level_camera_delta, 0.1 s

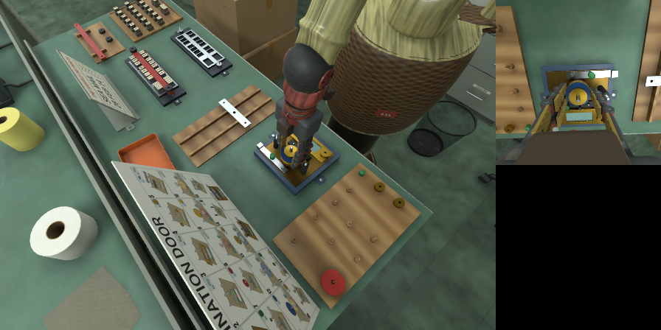R 87 573 338, 0 100 1, -64 0 77, 49. Base. Camera 635, -4 88 47, 100 4 0

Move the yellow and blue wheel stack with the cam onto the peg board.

R500496500500500500491 B500500500
